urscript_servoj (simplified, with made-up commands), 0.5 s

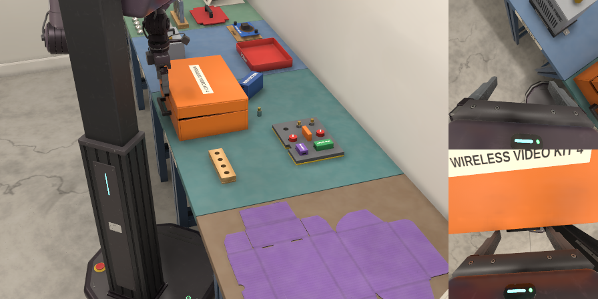R joints 73 -1 -126 107 -60 -26 65, 214 13 931, 0 0 -100, -76 -65 0, 98. L joints -22 -9 38 119 -63 -68 26, 338 338 969, 34 0 -94, 0 -100 0, 110. Torso joints 943. Base. Camera -1229 -908 1817, 74 36 -57, 42 -91 -3
right: servoj([1.2696, -0.0103, -2.1908, 1.8607, -1.0512, -0.4597, 1.1400])
right: rq_move(28)
left: servoj([-0.3861, -0.1514, 0.6650, 2.0711, -1.0934, -1.1939, 0.4560])
left: rq_move(0)
set_torso([0.943])
set_base([0.000, 0.000, 0.0000])

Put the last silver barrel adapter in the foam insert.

right: servoj([1.4238, 0.2491, -2.2046, 2.0831, -1.0279, -0.4402, 1.0434])
right: rq_move(121)
left: servoj([-0.3902, -0.1494, 0.6587, 2.0723, -1.0845, -1.1933, 0.4538])
set_base([0.000, 0.000, 0.0001])
